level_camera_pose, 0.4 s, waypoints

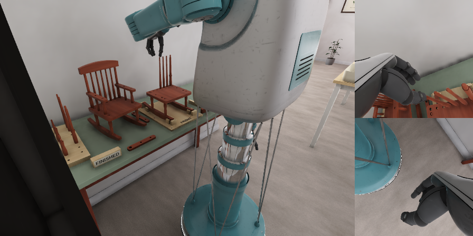R 451 718 900, 50 75 -44, -56 67 50, 24, tips 15 19 124, 16 74 126, 6 43 74. L -117 200 1084, 1 100 0, 90 0 -44, 28, tips 15 -23 126, 24 -66 126, 7 -66 125. Base. Camera 1260, 0 49 87, 100 0 0
R613679475550575456444567550024t500500500i500500500m500500500 L471550521501600500590500456028t500500500i500500500m500500500 B500500500

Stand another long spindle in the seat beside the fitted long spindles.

R613679475550575456444567550025t500500501m500500501 L471546521500600500590500456024t500496499m500499500
